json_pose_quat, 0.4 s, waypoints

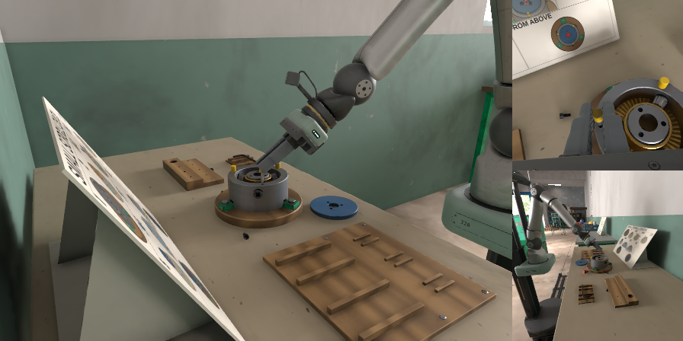R 567 -192 120, 72 -27 -64, -35 -94 0, 10. Camera 905 367 348, -47 -82 -35, -86 50 -2
{"arm": {"position": [0.567, -0.192, 0.120], "rotation": [0.077, 0.892, -0.161, 0.416], "gripper": 0.010}}

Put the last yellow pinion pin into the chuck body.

{"arm": {"position": [0.566, -0.193, 0.114], "gripper": 0.000}}
